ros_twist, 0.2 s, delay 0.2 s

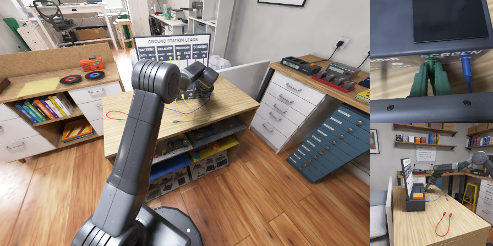R 166 -776 51, 38 -47 -80, -77 -64 0, 10. Base. Head -60 45. Camera -130 -74 540, 36 -61 -71, -87 -50 0

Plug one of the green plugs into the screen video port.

twist: {linear: {x: -0.004, y: 0.004, z: 0.013}, angular: {x: 0.01, y: 0.01, z: 0.01}}
gripper: {position: 0.035}
cmd_vel: {linear: {x: 0.000, y: 0.000}, angular: {z: 0.00}}
head: {pan: 0.00, tilt: 0.00}
